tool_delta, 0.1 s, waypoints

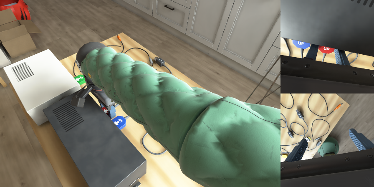R -86 281 776, 0 100 0, 9 0 100, 110. L -115 500 361, 0 100 1, -66 0 75, 39. Camera 556, -1 76 65, 100 2 0

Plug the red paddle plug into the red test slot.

R500500500500500500500 L498499500500500500512
